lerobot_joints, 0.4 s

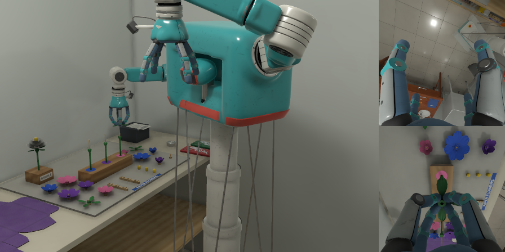R joints -42 43 33 116 56 -91 -84, 114 -590 1008, 0 -1 -100, 35 94 -1, 10, tips 0 -11 123, 12 0 122, 0 12 123, -12 0 123. L joints 89 72 -55 99 -71 111 -38, 424 313 1393, 0 0 -100, 0 -100 0, 126, tips 0 73 123, 73 0 123, 0 -73 123, -73 0 123. Torso joints 672. Base. Camera 1009 1225 1590, -55 -78 -29, -82 57 0
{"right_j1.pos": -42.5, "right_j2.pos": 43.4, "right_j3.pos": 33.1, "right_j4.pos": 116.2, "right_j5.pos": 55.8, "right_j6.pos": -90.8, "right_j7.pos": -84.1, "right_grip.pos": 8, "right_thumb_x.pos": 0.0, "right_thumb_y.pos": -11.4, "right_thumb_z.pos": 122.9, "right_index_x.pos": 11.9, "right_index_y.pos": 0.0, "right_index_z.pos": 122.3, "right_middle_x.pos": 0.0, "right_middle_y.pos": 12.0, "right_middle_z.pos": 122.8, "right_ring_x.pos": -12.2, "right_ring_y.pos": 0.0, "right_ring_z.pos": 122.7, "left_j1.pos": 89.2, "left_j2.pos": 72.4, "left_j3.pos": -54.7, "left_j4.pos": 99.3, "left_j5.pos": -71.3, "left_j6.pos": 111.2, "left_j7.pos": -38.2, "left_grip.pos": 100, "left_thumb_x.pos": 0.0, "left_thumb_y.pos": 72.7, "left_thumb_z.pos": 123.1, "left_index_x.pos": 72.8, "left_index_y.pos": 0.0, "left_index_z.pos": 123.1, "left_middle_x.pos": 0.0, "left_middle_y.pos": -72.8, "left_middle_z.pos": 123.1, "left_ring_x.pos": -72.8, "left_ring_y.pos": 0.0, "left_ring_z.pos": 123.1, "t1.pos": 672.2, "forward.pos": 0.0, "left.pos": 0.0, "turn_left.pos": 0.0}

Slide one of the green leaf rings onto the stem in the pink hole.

{"right_j1.pos": -41.4, "right_j2.pos": 42.7, "right_j3.pos": 30.9, "right_j4.pos": 113.4, "right_j5.pos": 54.1, "right_j6.pos": -88.4, "right_j7.pos": -85.4, "right_grip.pos": 0, "right_thumb_x.pos": 0.0, "right_thumb_y.pos": -8.6, "right_thumb_z.pos": 121.5, "right_index_x.pos": 8.7, "right_index_y.pos": 0.0, "right_index_z.pos": 120.1, "right_middle_x.pos": 0.0, "right_middle_y.pos": 6.3, "right_middle_z.pos": 120.0, "right_ring_x.pos": -8.1, "right_ring_y.pos": 0.0, "right_ring_z.pos": 120.6, "left_j1.pos": 89.2, "left_j2.pos": 72.4, "left_j3.pos": -54.7, "left_j4.pos": 99.3, "left_j5.pos": -71.3, "left_j6.pos": 111.2, "left_j7.pos": -38.2, "left_grip.pos": 100, "left_thumb_x.pos": 0.0, "left_thumb_y.pos": 72.7, "left_thumb_z.pos": 123.1, "left_index_x.pos": 72.8, "left_index_y.pos": 0.0, "left_index_z.pos": 123.1, "left_middle_x.pos": 0.0, "left_middle_y.pos": -72.8, "left_middle_z.pos": 123.1, "left_ring_x.pos": -72.8, "left_ring_y.pos": 0.0, "left_ring_z.pos": 123.1, "t1.pos": 672.2, "forward.pos": 0.1, "left.pos": 0.0, "turn_left.pos": 0.0}
